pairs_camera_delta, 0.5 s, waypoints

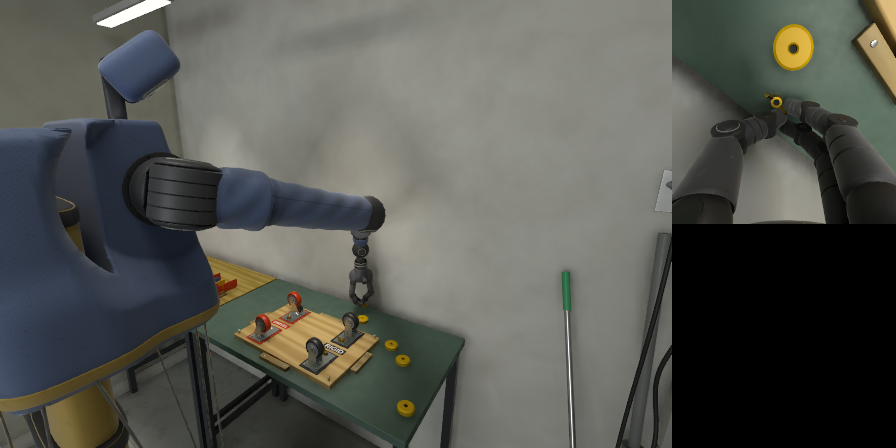R 119 365 1600, 3 95 30, -100 5 -7, 0, tips 0 -8 176, 15 8 178, -15 4 177. Base. Camera 826, -1 -97 -26

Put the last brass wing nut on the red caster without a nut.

position x=-69 y=-40 z=-41 rotation rx=+18.8 ry=+8.2 rz=+4.1 grip=+1 thumb thumb_x=+0 thumb_y=+9 thumb_z=-4 index index_x=+0 index_y=-8 index_z=-3 middle middle_x=+0 middle_y=-6 middle_z=-3 | base forward=+0 left=+0 turn_left=+0.0
